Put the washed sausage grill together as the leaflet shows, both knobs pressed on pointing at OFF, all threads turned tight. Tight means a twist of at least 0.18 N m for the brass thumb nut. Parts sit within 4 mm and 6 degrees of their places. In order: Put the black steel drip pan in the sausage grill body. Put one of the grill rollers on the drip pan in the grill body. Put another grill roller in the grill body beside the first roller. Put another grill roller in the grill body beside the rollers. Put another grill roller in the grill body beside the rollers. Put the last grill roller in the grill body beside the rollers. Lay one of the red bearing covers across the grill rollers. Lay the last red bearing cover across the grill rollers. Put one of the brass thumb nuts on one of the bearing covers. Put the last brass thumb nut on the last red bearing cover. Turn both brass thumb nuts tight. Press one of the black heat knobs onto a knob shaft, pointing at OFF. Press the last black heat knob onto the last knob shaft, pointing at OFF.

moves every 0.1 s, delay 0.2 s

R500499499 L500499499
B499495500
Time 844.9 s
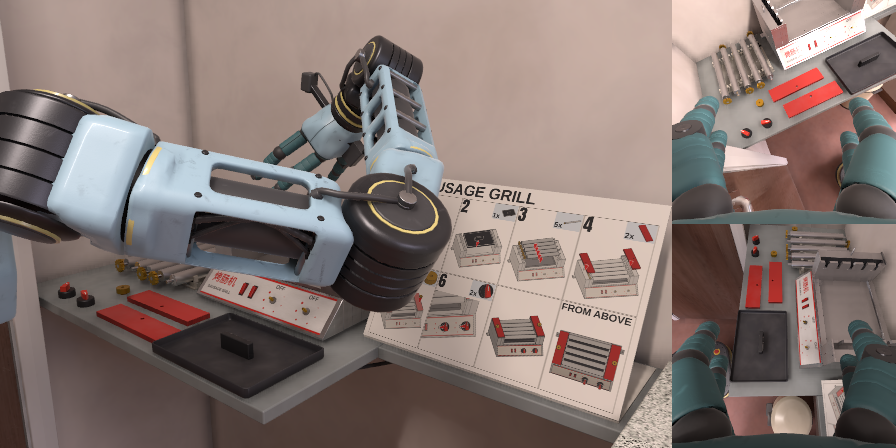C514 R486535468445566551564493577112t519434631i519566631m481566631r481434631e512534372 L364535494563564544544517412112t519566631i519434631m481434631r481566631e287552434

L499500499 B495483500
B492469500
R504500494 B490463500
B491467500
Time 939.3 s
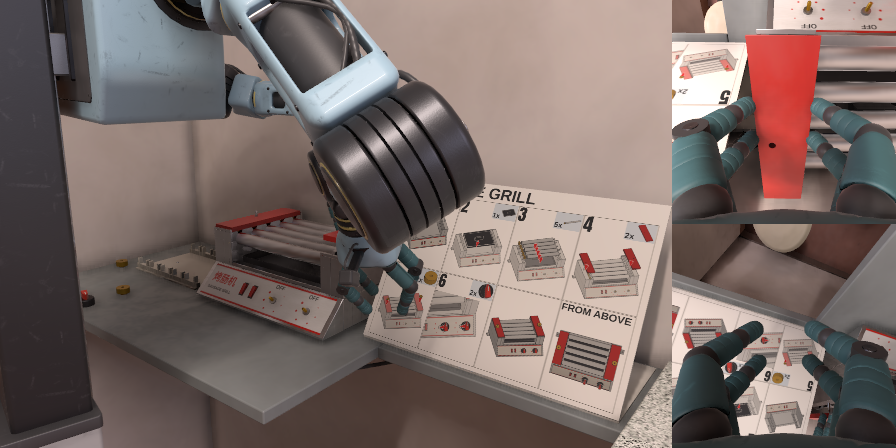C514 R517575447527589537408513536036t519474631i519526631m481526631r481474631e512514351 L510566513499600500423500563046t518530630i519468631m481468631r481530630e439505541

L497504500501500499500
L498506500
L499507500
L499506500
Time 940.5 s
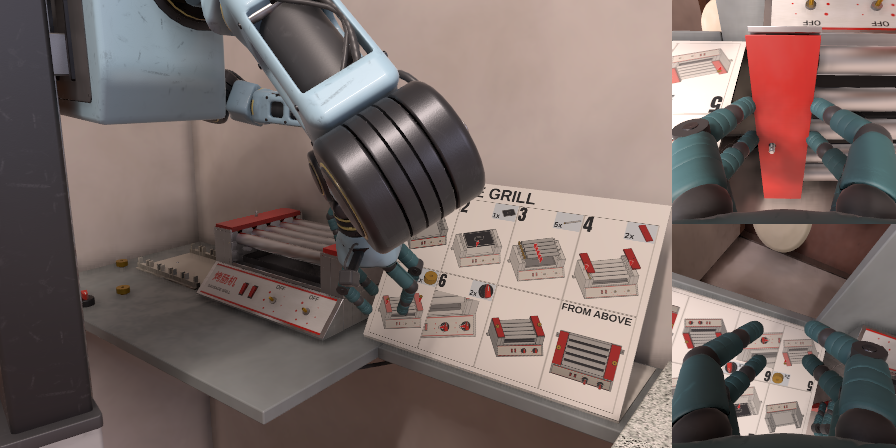C514 R517575447527589537408513536036t519474631i519526631m481526631r481474631e512514351 L509573513500600501423500563046t518530630i519468631m481468631r481530630e438507540

L499501500t500487497i500524494m500524493r500478494
Lt500496500i500508499m500508499r500492499
Lt500501500i500499500m500499500r500501500
Lt500503500i500497500m500497500r500503500
Lt500504500i500495500m500495500r500504500
hold
Lt500503500i500498500m500498500r500503500
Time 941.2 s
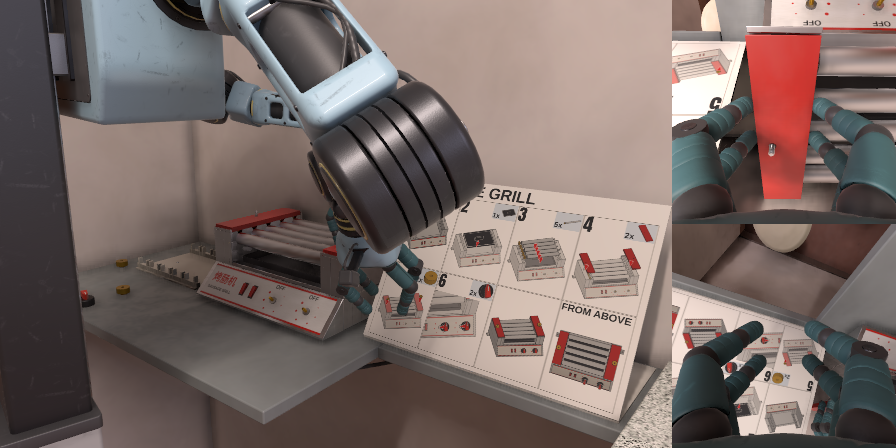C514 R517575447527589537408513536036t519474631i519526631m481526631r481474631e512514351 L509573513501600501423500563051t518533630i519466631m481466631r481533631e438508540

hold
L499497499t500502500r500502500
L499487500500501500500
L497476500500502501500
L490469502500506503500e499485510
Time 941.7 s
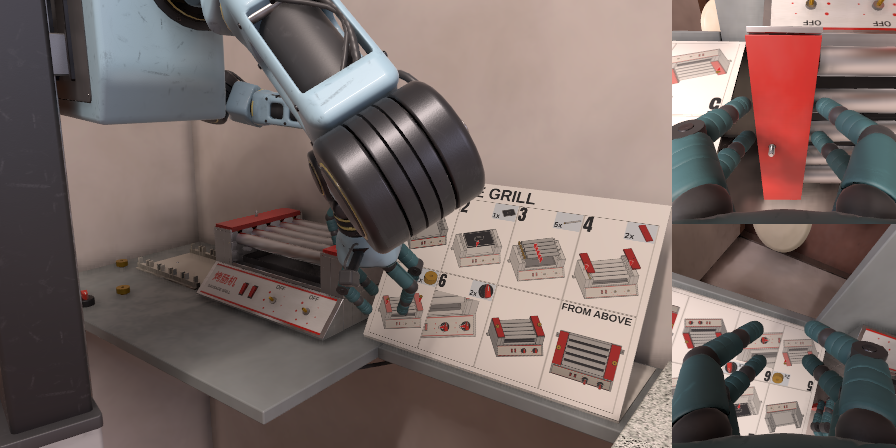C514 R517575447527589537408513536036t519474631i519526631m481526631r481474631e512514351 L509573513501600501423500563057t518536630i519463631m481463631r481536631e438508540

L480468505501511505500
L461471511502516508500
L443476516503520511500t500494500i500506500m500506500r500494500
L428483520502522512500t500498500i500504500m500504500r500496500
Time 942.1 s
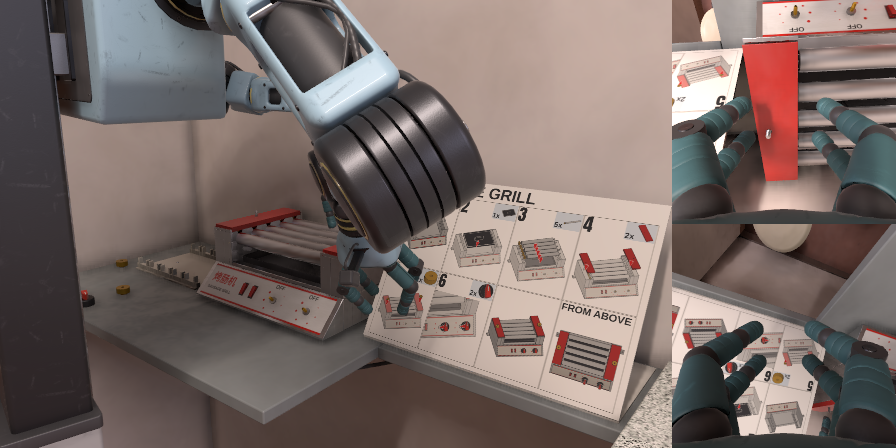C514 R518575447527589537408513536036t519474631i519526631m481526631r481474631e512514351 L506563514497600501428497569057t518537631i519463631m481463631r481536631e437504543

L422488521501523513500t500491499i500513498m500513498r500487498
L419493522501522513500t500495500i500505500m500505500r500495500
L418496522500521513500i500505501m500505501r500496501
L419499522500521514500t500496501i500502501m500502501r500498501
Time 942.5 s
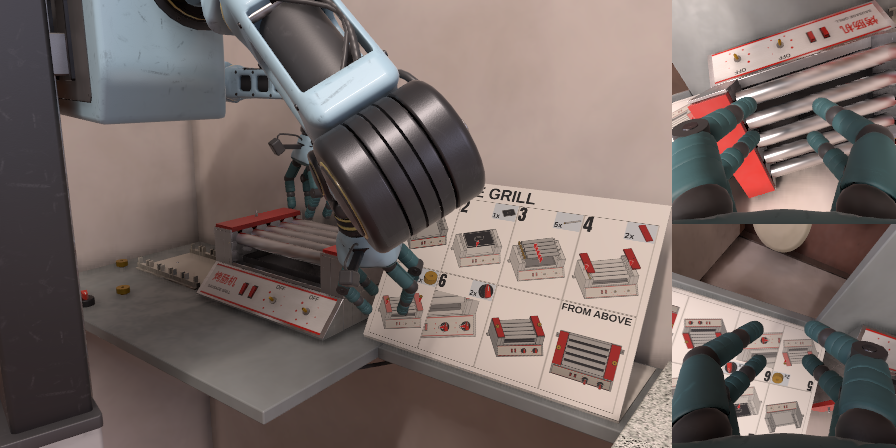C514 R517575447527589537408513536036t519474631i519526631m481526631r481474631e512514351 L483558520486599506448488585044t518531630i519470630m481470630r481529630e425499550

L419502522499521514500t500494499i500510498m500511498r500490498
L419507521498521514500t500498500i500502500m500502500r500499500
L420512521497520514500t500494499i500511498m500511498r500489498
L421519520497519514500t500501501i500497501m500496501r500504501
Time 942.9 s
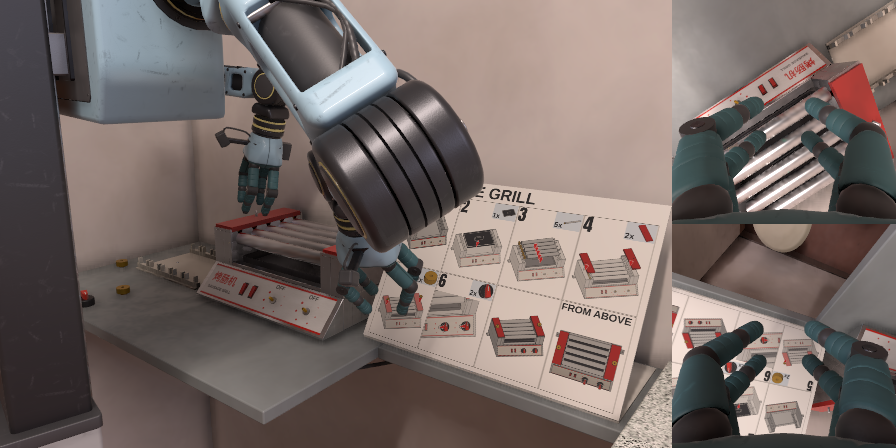C514 R517575447527589537408513536036t519474631i519526631m481526631r481474631e512514351 L456557526475596510472483594032t518525630i519476630m481477630r481523630e405494554

L422525520497519514500
L425531519497518513500t500503501r500506501
L427536519496518513500
L430541518496517512500
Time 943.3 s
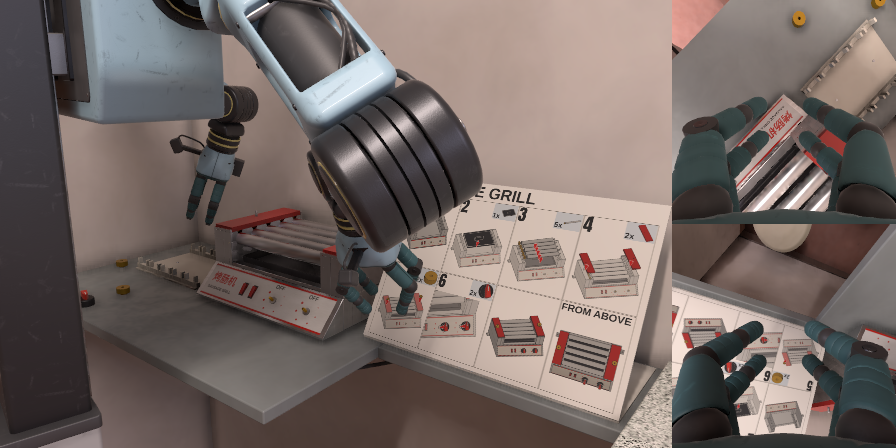C514 R517575447527589537408513536036t519474631i519526631m481526631r481474631e512514351 L430564533463592513496484599032t518525631i519476631m481476631r481524631e386487553

L433544518496516512500
L435547517495516512500
L439547516495515512500
L450542513495514511500
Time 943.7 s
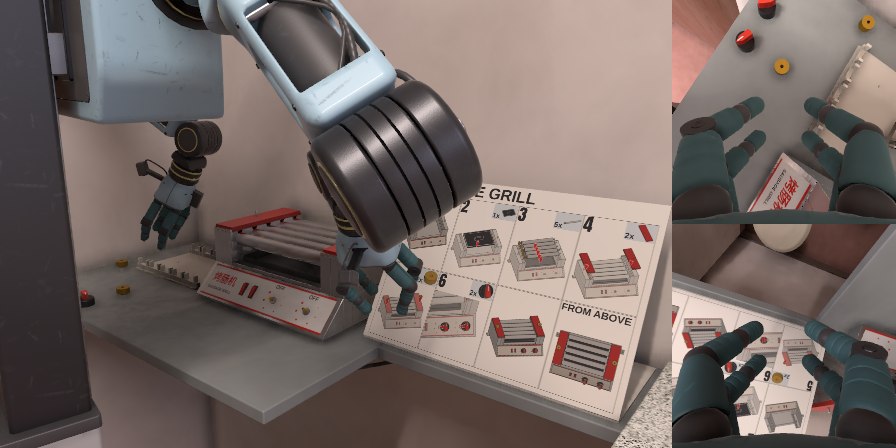C514 R517575447527589537408513536036t519474631i519526631m481526631r481474631e512514351 L407578538454587516516491598035t518526631i519475631m481474631r481526631e376483549

L463534510496511508500
L478521505498507505500
hold
hold
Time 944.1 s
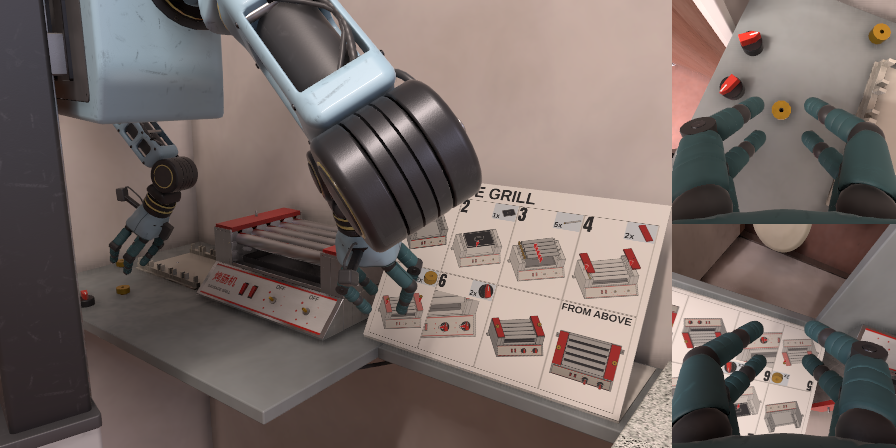C514 R517574447527589537408513536036t519474631i519526631m481526631r481474631e512514351 L391592543446582518532499595035t518526631i519475631m481474631r481526631e375486548

hold
hold
hold
L496509500
L491518501
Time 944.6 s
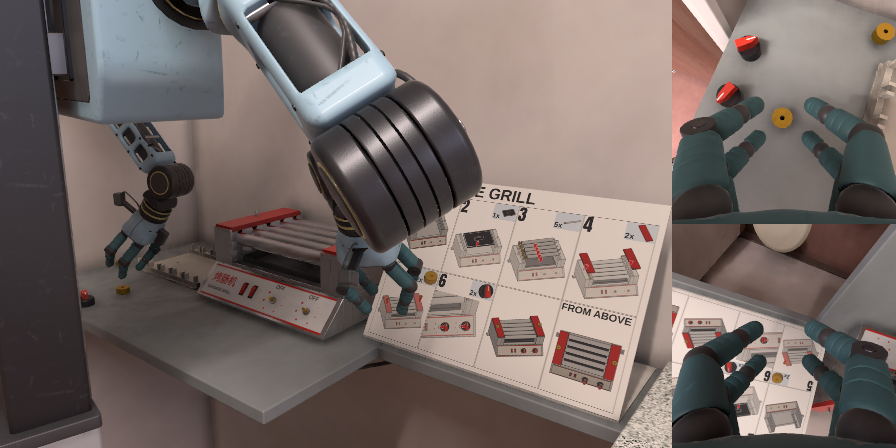C514 R517575447527589537408513536036t519474631i519526631m481526631r481474631e512514351 L389593543446582519533500594035t518526631i519475631m481474631r481526631e376487548

L488523502
L487521503
L488518503
L490514503e505505501
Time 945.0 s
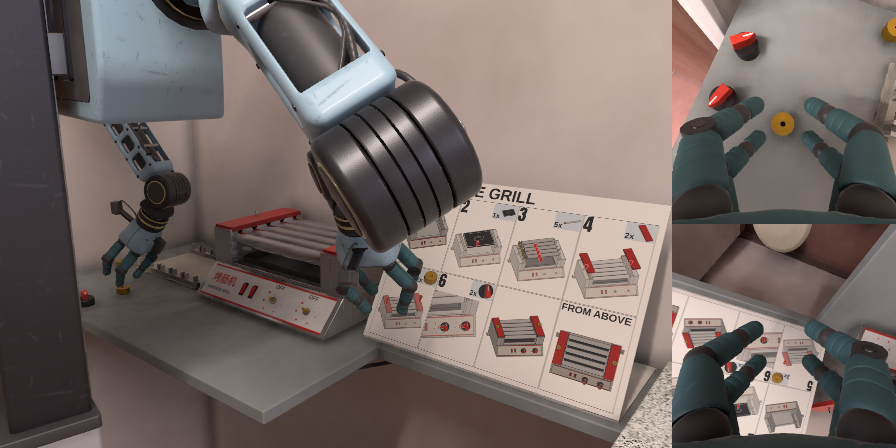C514 R517575447527589537408513536036t519474631i519526631m481526631r481474631e512514351 L386599543446582519533500594035t518526631i519475631m481474631r481526631e377489548

L493509501
hold
hold
Lt500495500i500505500m500505500r500496500
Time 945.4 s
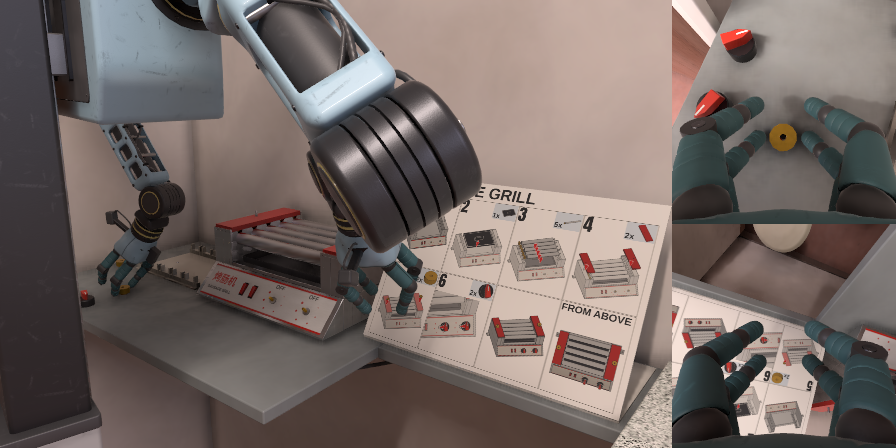C514 R517575447527589537408513536036t519474631i519526631m481526631r481474631e512515351 L383603544446582519533500594035t518526631i519475631m481474631r481526631e379492548

hold
Lt500495500m500505500r500496500
Lt500495500i500505500m500505500r500496500
Lm500504500r500496500
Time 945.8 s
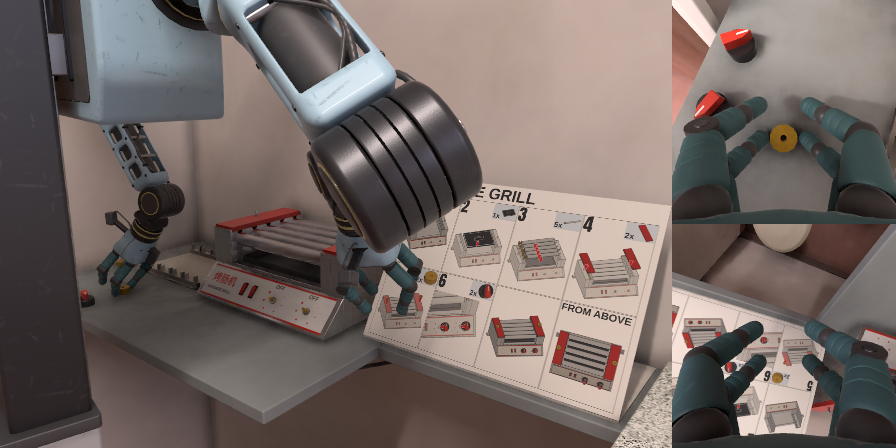C514 R517575447527589537408513536036t519474631i519526631m481526631r481474631e512515351 L383603544446582519533500594027t518522631i519478631m481478631r481523631e379492548

Lt500499500i500501500m500501500r500499500
Lt500494498i500509497m500510497r500490497
Lt500488495i500518493m500520492r500480493
Lt500485493i500523489m500525488r500475489
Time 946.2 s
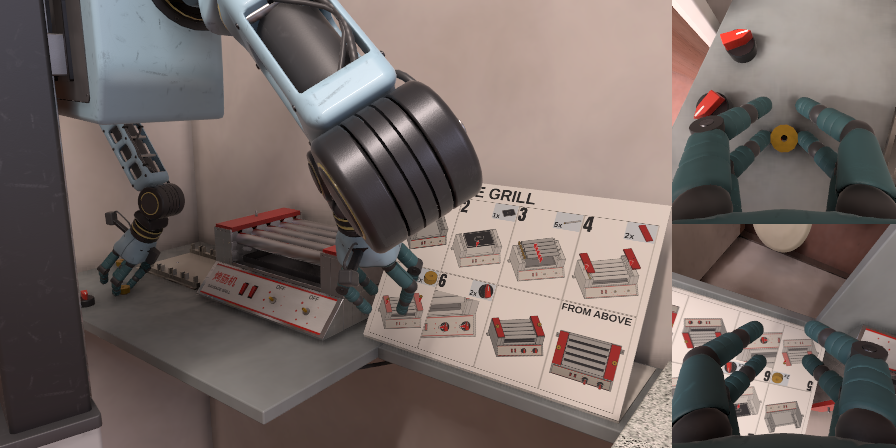C514 R517575447527589537408513536036t519474631i519526631m481526631r481474631e512515351 L383603544446582519533500594020t518518631i519482631m481480631r481521631e379492548

Lt500504501i500495502m500501500r500498500
Lt500509504m500501500
Lt500509504r500497501
Lm500503500
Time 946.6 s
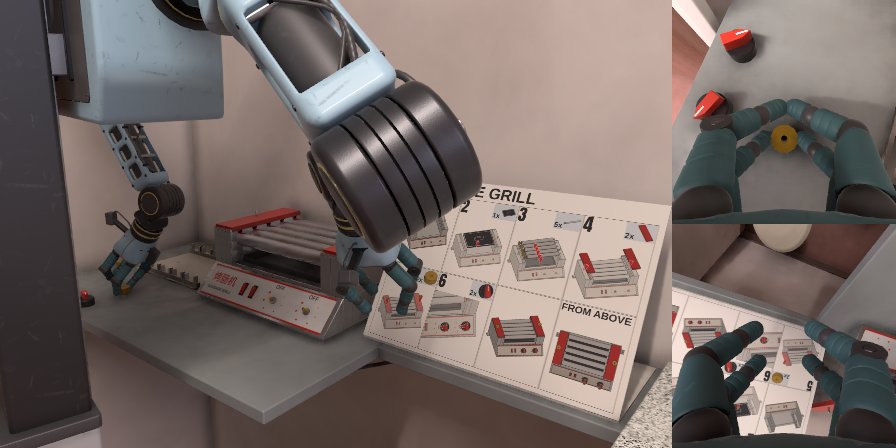C514 R517575447527589537408513536036t519474631i519526631m481526631r481474631e512515351 L383603544446582519533500594002t518511628i519493627m481481631r481520631e379492548

Li500497501m500504500r500495500
hold
L500495500m500505499r500495499
L500486500501498499500m500506499
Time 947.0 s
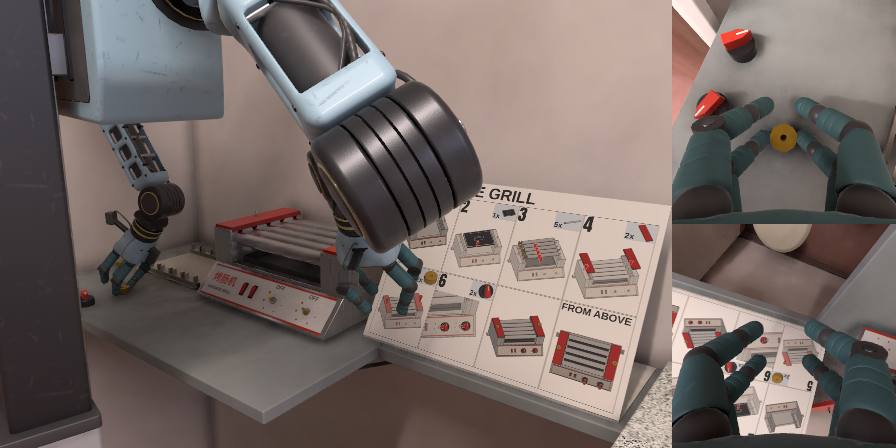C514 R517575447527589537408513536036t519474631i519526631m481526631r481474631e512515351 L383603544446582519533500594018t518517631i519483631m481480632r481520632e379492548

L503477498503494496500r500495498
L509472495506488493500m500507498r500494498
L522468491511481489500m500507498
L538464486515474485500m500508497
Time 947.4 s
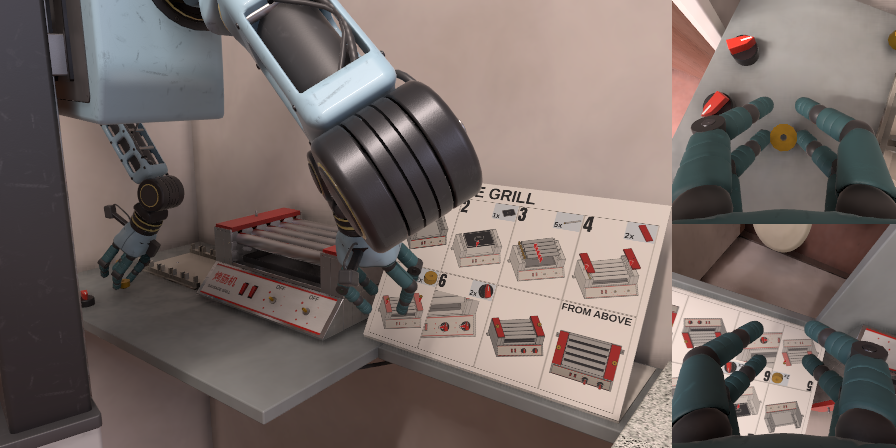C514 R517575447527589537408513536036t519474631i519526631m481526631r481474631e512515351 L384599544447583519530497595018t518517631i519483631m481480632r481520632e377489548

L553461481518468483500r500493497
L564460477519465481500m500508497
L570462476518464481500m500508497r500492497
L573464476517463480500m500509497
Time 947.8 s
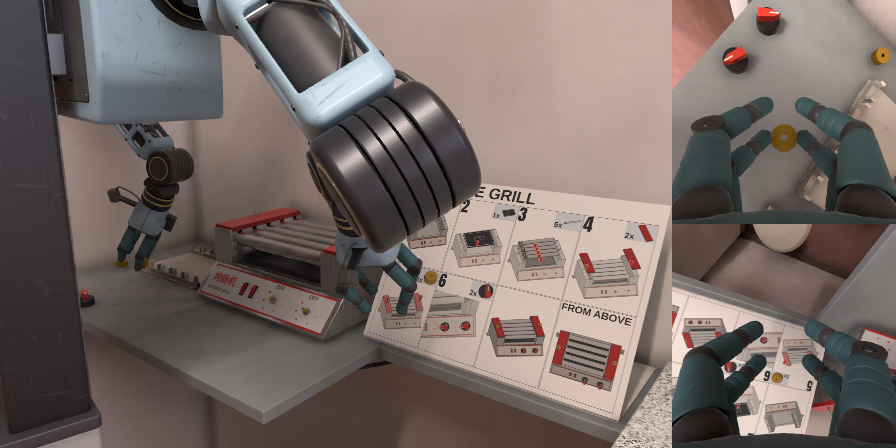C514 R517574447527589537408513536036t519474631i519526631m481526631r481474631e512515351 L397587540455587519499478598018t518517631i519483631m481481632r481520632e373483547

L573467476515463479500r500491497
L571470477512462478500
L568473479509461477500m500510497
L564476481506461476500r500490497
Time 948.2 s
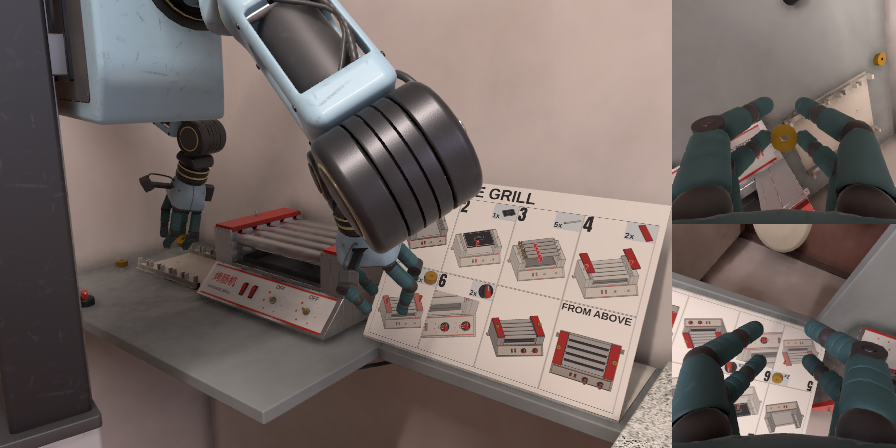C514 R517575447527589537408513536036t519474631i519526631m481526631r481474631e512515351 L421575534467592521454465582018t518517631i519483631m481481631r481520631e378486550

L560479483503461476500e524507505
L557482485501461476500
L555484486498461476500m500511497r500489497
L554486487495461476500
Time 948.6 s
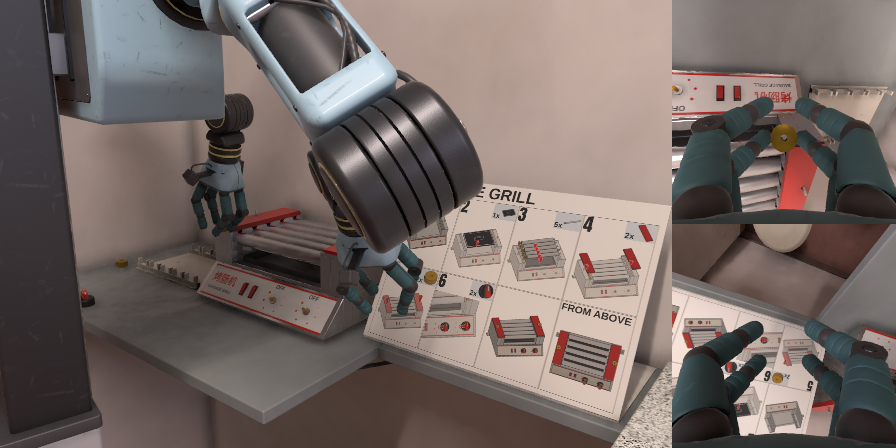C514 R517575447527589537408513536036t519474631i519526631m481526631r481474631e512515351 L443568528484597517416477549018t518517631i519483631m481481631r481519631e387490552

L553488488492461477500
L553490489489461478500m500512496r500488496
L554492490487461479500
L555493490484461480500
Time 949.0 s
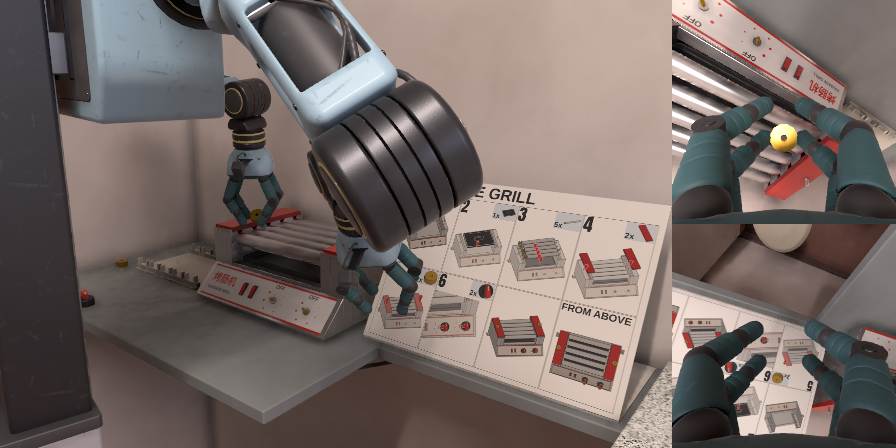C514 R517575447527589537408513536036t519474631i519526631m481526631r481474631e512514351 L462563524504599509400503507018t518517631i519483631m481481632r481519631e393492553

L557494490482461482500m500513496
L558495490480462483500r500487496
L559497489479462485500m500513495
L560498490477463486500e524519493
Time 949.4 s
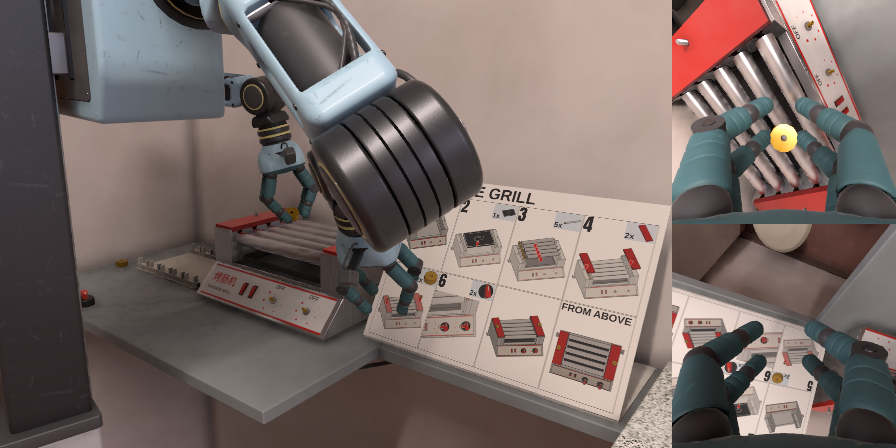C514 R517575447527589537408513536036t519474631i519526631m481526631r481474631e512514351 L481561522523597499410521461018t518517631i519483631m481481632r481519631e398497553

L558501490475464488500m500514495r500486495
L555503491474465489500
L546506492475468491500
L532508495479473493500m500514495r500485495
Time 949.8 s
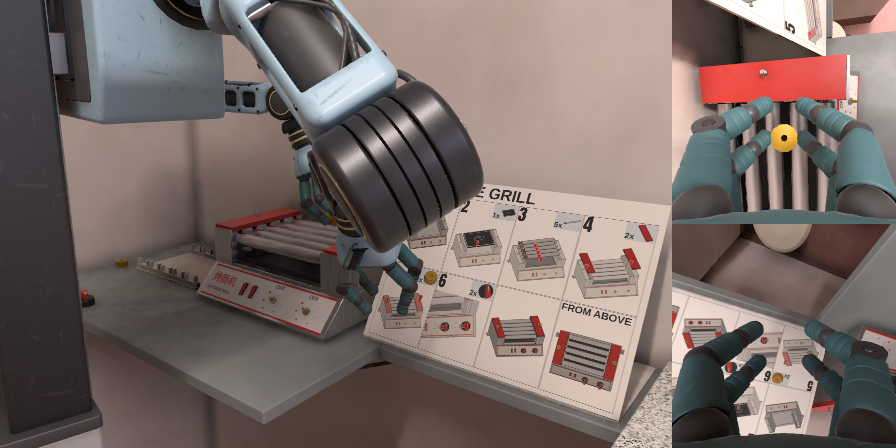C514 R517575447527589537408513536036t519474631i519526631m481526631r481474631e512514351 L502561519541590488438517423018t518517631i519483631m481481631r481519632e406503551

L518508497485481495500
L508506499491489496500m500515495
L502503499r500484495
hold
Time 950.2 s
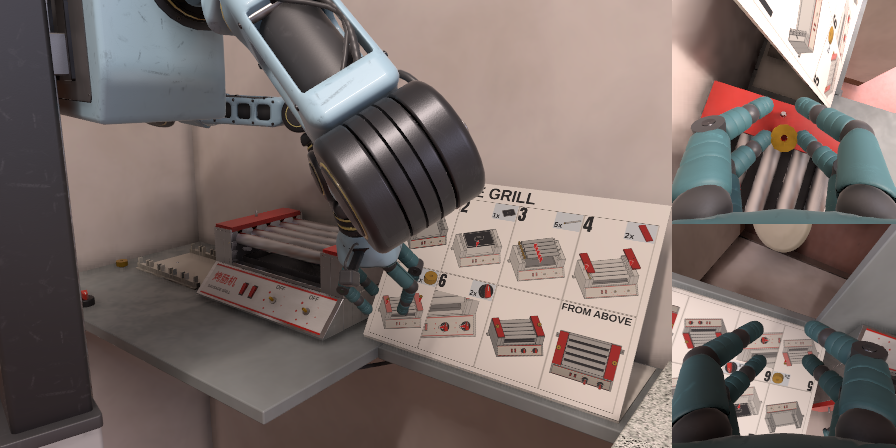C514 R517575447527589537408513536036t519474631i519526631m481526631r481474631e512514351 L513563517552583481464501407018t518517631i519483631m481481631r481519631e410509547

Lr500484494
Lr500483494
Lm500516494
L501499499
L503499498
L505499497m500517494r500483493
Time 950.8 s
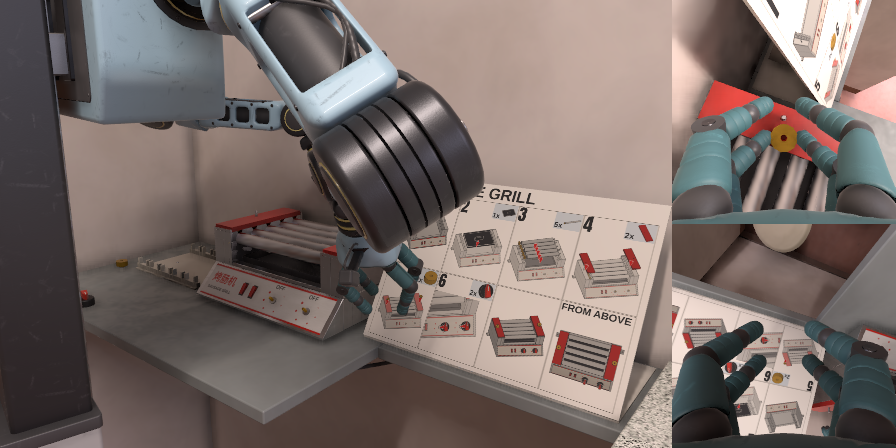C514 R517575447527589537408513536036t519474631i519526631m481526631r481474631e512514351 L513563517554582481467500406018t518517631i519483631m481481631r481519632e410510546

L506500497r500482493
L506500497
L506500497
L506500497m500518493
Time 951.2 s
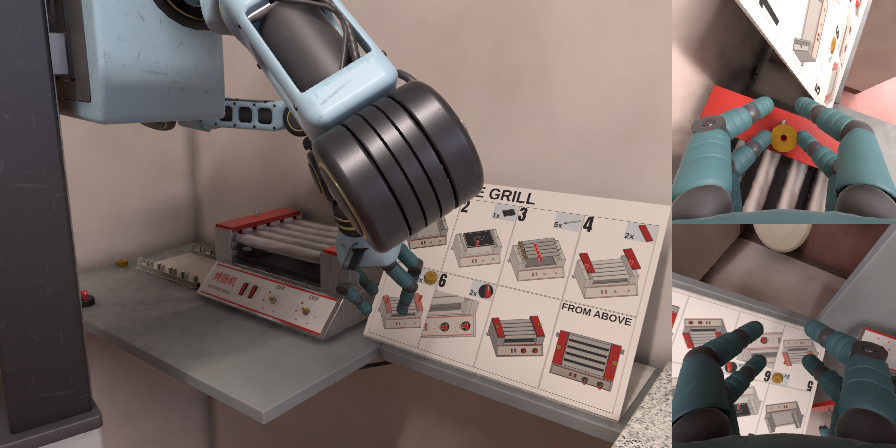C514 R517575447527589537408513536036t519474631i519526631m481526631r481474631e512514351 L515563517554582481467500406018t518517631i519483631m481481631r481519631e411511546

L505500497r500482493
L505500497
L504500498r500481493
L502500499m500519493
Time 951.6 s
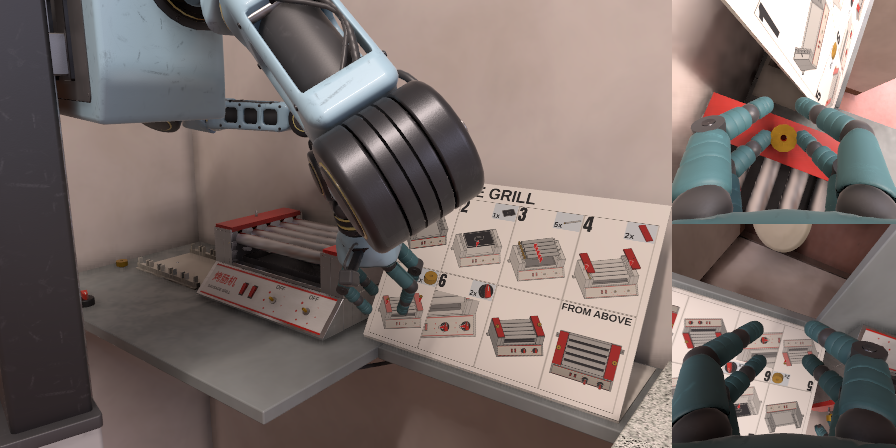C514 R517575447527589537408513536036t519474631i519526631m481526631r481474631e512514351 L517563516554582481467500406018t518517631i519483631m481481631r481519631e414512545

L500502499r500481492
L499503499
L499504499m500520492
L499505500
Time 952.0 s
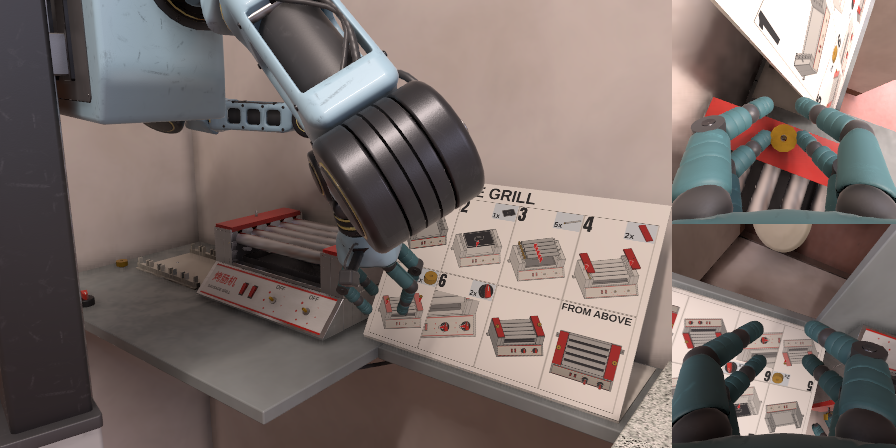C514 R517575447527589537408513536036t519474631i519526631m481526631r481474631e512514351 L519564515554582481467500406018t518517631i519483631m481481631r481519631e415512545

L499505500r500480492
L499506500
hold
Lm500521492
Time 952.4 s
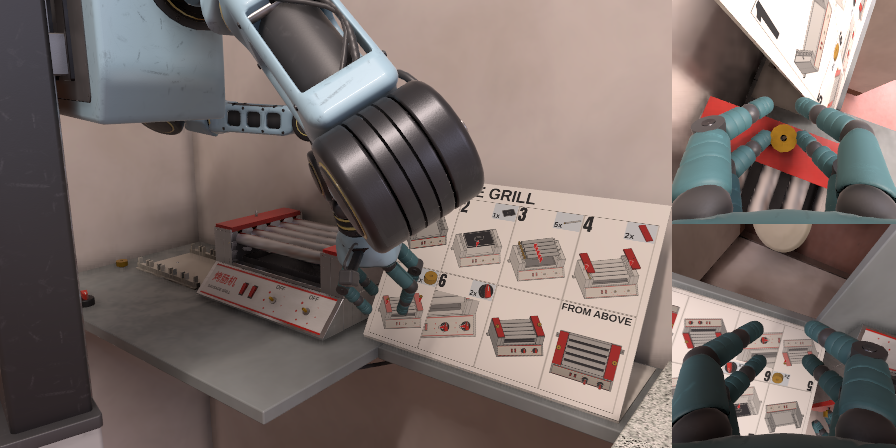C514 R517575447527589537408513536036t519474631i519526631m481526631r481474631e512514351 L519565515554582481467500406018t518517631i519483631m481481631r481519631e415513544

L499501500
hold
Lm500521491r500479491
hold
Lt500510500i500490500m500512494r500489494
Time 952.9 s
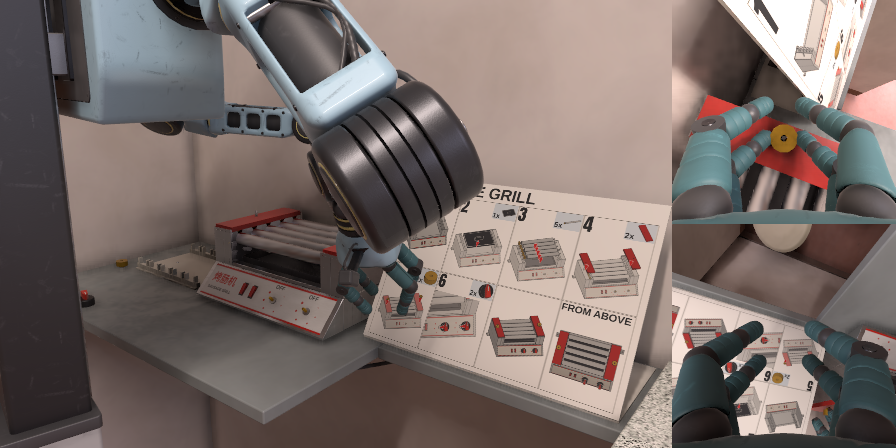C514 R517575447527589537408513536036t519474631i519526631m481526631r481474631e512514351 L519566515554582481467500406018t518517631i519483631m481481631r481519631e415513544

Lt500516500i500484500m500504495r500496495
Lm500501496r500499496
Lm500498497r500501497
Lm500496499r500503499
Lm500494500r500504500
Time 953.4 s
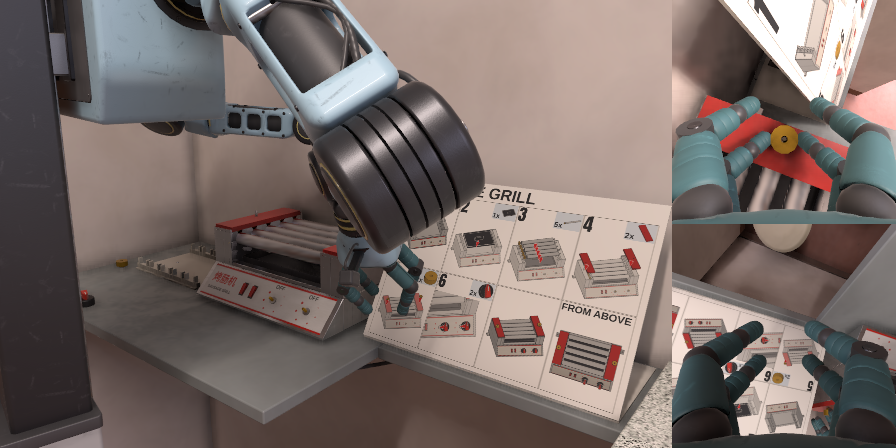C514 R518575447527589537408513536036t519474631i519526631m481526631r481474631e512514351 L519567515554582481467500406046t518532631i519469631m481480629r481521629e415513544

Lm500491502r500506501
Lm500490503r500509503
Lr500509503
hold
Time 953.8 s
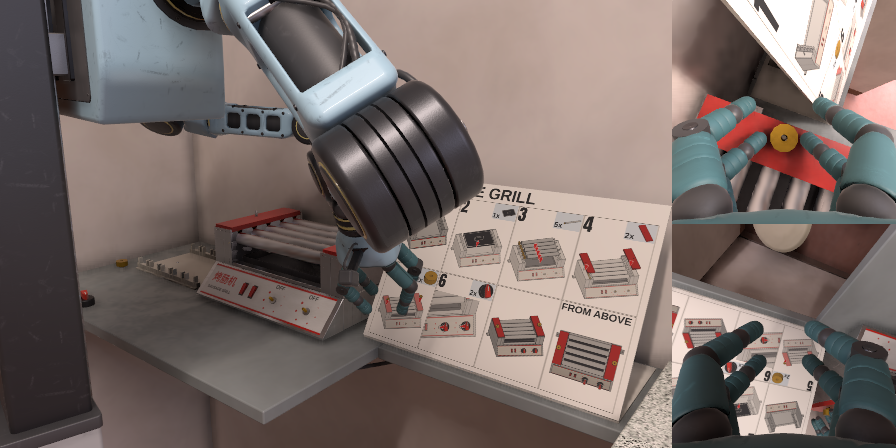C514 R517575447527589537408513536036t519474631i519526631m481526631r481474631e512514351 L519567515554582481467500406050t518533631i519467631m481474629r481525629e415513544

hold
hold
Lm500499500
hold
L498499499
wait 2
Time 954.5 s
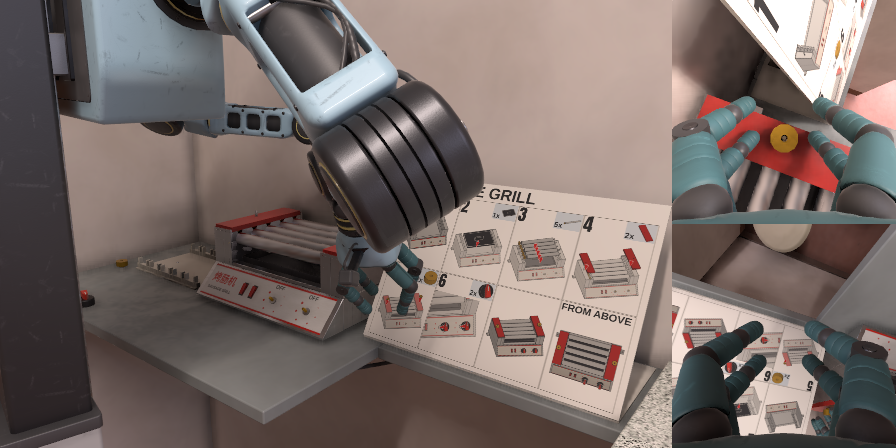C514 R517575447527589537408513536036t519474631i519526631m481526631r481474631e512514351 L519567515554582481467500406050t518533631i519467631m481467631r481533631e415513544

hold
L495489501
L491480503502502501500
L487476505506506502500
L484478507511512504500
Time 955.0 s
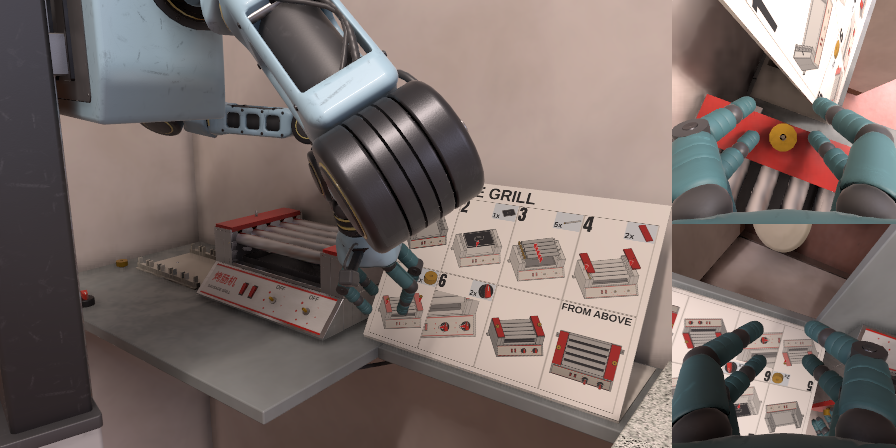C514 R517575447527589537408513536036t519474631i519526631m481526631r481474631e512514351 L518566515554582481467500406050t518533631i519467631m481467631r481533631e414513544

L476480512517519506500
L466482518523525510500t500495500i500505500m500505500r500495500
L455485524525530513500e490470517
L448488528526532516500t500495500i500505500r500495500
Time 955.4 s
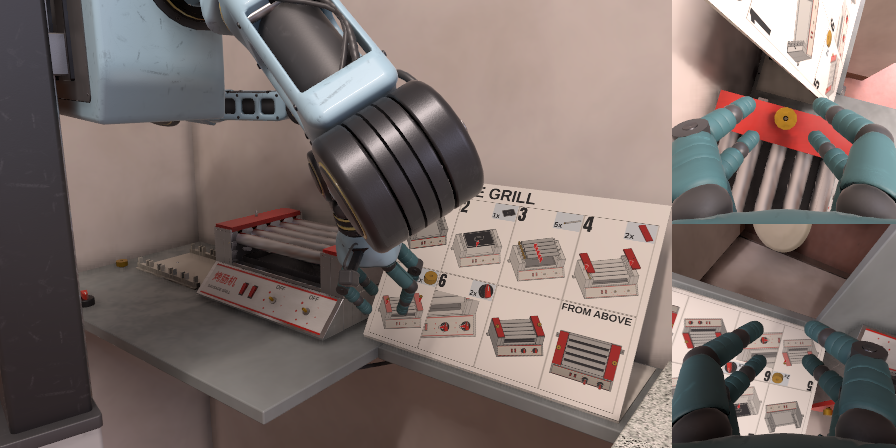C514 R517575447527589537408513536036t519474631i519526631m481526631r481474631e512514351 L513559518549586484456508411050t518533631i519467631m481467631r481533631e413508548

L442491531525533518500t500499500i500501500m500501500r500499500
L439494532523533519500t500490498i500515497m500515497r500485496
L437497533521534521500t500498500i500503500m500502500r500498500
L435501533520534522500t500489497i500516496m500516496r500483495
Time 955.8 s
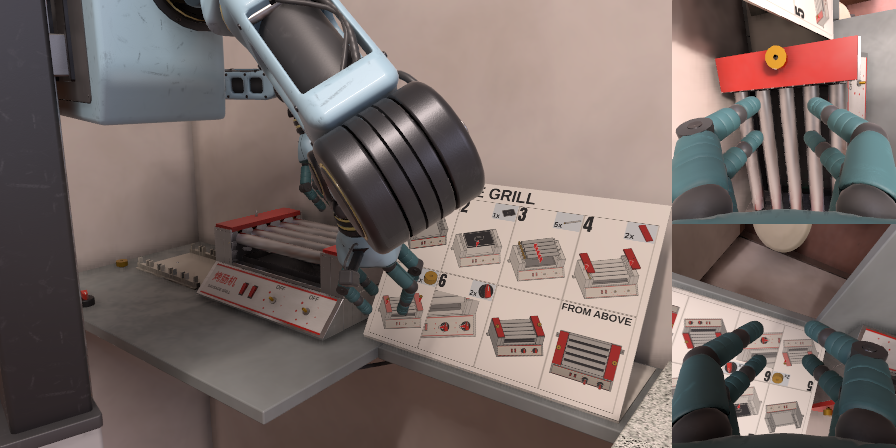C514 R517575447527589537408513536036t519474631i519526631m481526631r481474631e512515351 L497555526531595496426521436041t518528631i519471631m481471631r481528631e408499553

L434503534518535524500t500503501i500496501m500496501r500505501
L433506533515535524500r500505501
L433508532512536525500m500492502
L432510531510536525500
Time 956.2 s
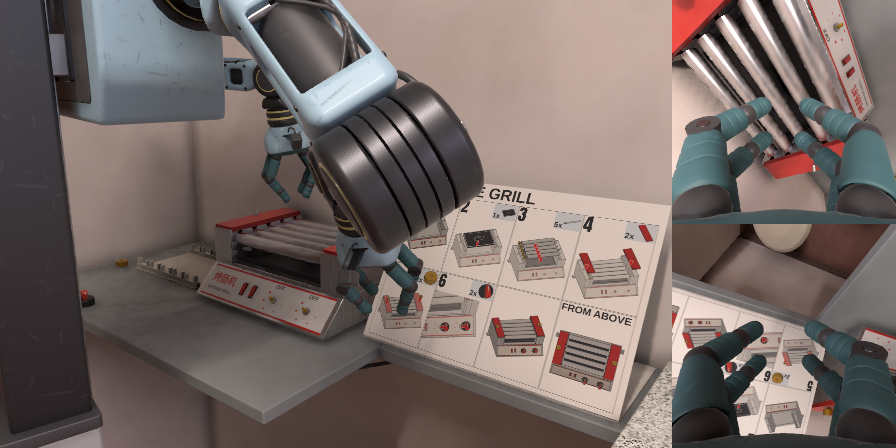C514 R517575447527589537408513536036t519474631i519526631m481526631r481474631e512515351 L475554537509599511404511473022t518521629i519482629m481482629r481518629e398492554

L432512530507536526500
L433515530505537526500
L434517530502537526500
L434519530500537526500
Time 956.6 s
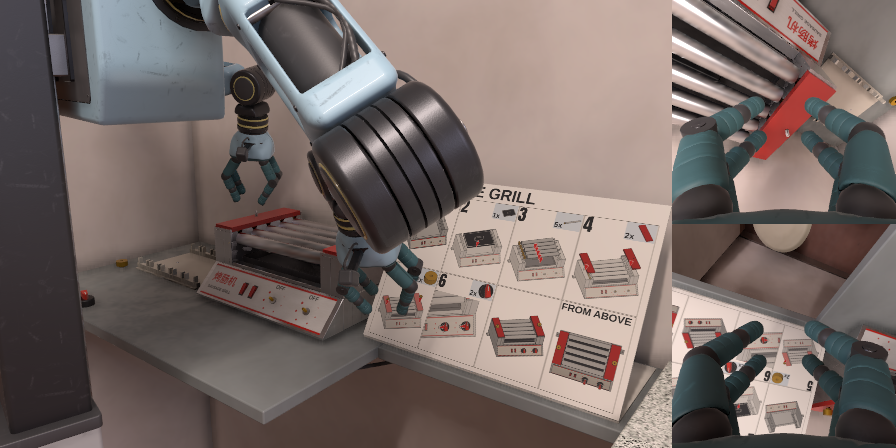C514 R517575447527589537408513536036t519474631i519526631m481526631r481474631e512515351 L453558547489597523402485514035t518526631i519475631m481475631r481526631e387486553

L435521530497537526500
L437523529495537525500
L438524529493537525500
L439526529491537524500
